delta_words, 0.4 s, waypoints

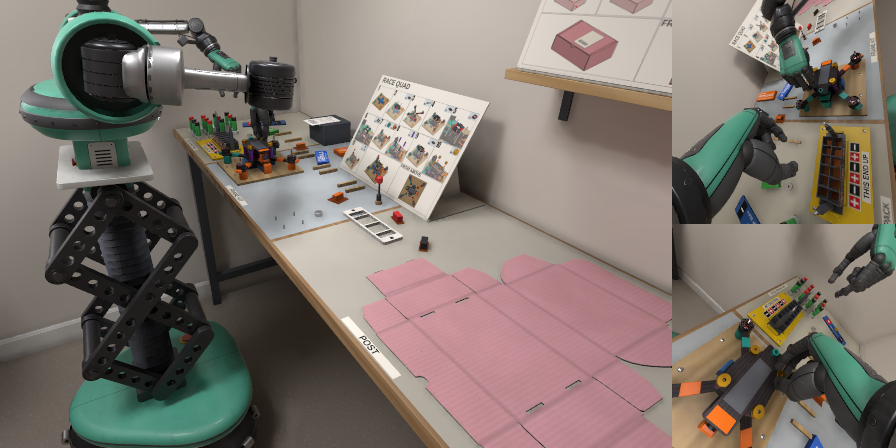R -229 403 1344, 0 100 1, -65 0 76, 5, tips 15 36 124, 23 57 125, 6 56 125, -10 40 65, -21 39 59. L -361 309 1522, 1 100 0, -92 1 39, 21, tips 15 -22 125, 16 -72 125, 6 -44 75, -10 -40 66, -21 -39 60. Base. Camera 494, 0 47 88, 100 1 0

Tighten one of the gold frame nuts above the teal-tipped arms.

R right 1 near 1 cw 32 close 5t501513496i500497499m499495497r500500496l501501496 L right 0 close 1t500500500i500501500m499500501r500500500l500500500 B500500500
